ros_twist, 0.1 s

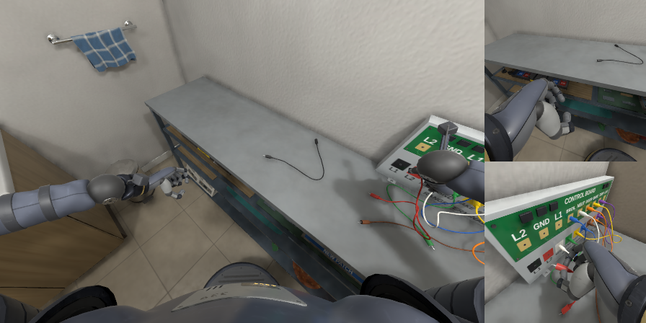R 402 -589 152, 52 -19 -83, -35 -94 0, 2, tips 20 35 107, 20 57 109, 7 45 62, -10 43 56, -22 42 51. L 412 182 90, -10 -56 -82, -98 18 0, 13, tips 17 -27 107, 17 -67 107, 7 -44 74, -10 -40 66, -22 -39 60. Base. Head -2 52. Camera 125 -3 596, 62 -2 -79, -3 -100 0

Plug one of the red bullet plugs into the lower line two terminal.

right_twist: {linear: {x: 0.007, y: -0.054, z: -0.051}, angular: {x: 0.00, y: 0.00, z: -0.71}}
right_gripper: {position: 0.000}
right_thumb: {thumb_x: 0.000, thumb_y: 0.000, thumb_z: 0.000}
right_index: {index_x: 0.000, index_y: 0.000, index_z: 0.000}
right_middle: {middle_x: 0.000, middle_y: 0.000, middle_z: 0.000}
right_ring: {ring_x: 0.000, ring_y: 0.000, ring_z: 0.000}
right_little: {little_x: 0.000, little_y: 0.000, little_z: 0.000}
left_twist: {linear: {x: 0.000, y: 0.000, z: 0.000}, angular: {x: 0.00, y: 0.00, z: 0.00}}
left_gripper: {position: 0.013}
left_thumb: {thumb_x: 0.000, thumb_y: 0.000, thumb_z: 0.000}
left_index: {index_x: 0.000, index_y: 0.000, index_z: 0.000}
left_middle: {middle_x: 0.000, middle_y: 0.000, middle_z: 0.000}
left_ring: {ring_x: 0.000, ring_y: 0.000, ring_z: 0.000}
left_little: {little_x: 0.000, little_y: 0.000, little_z: 0.000}
cmd_vel: {linear: {x: 0.000, y: 0.000}, angular: {z: 0.00}}
head: {pan: 0.00, tilt: 0.00}
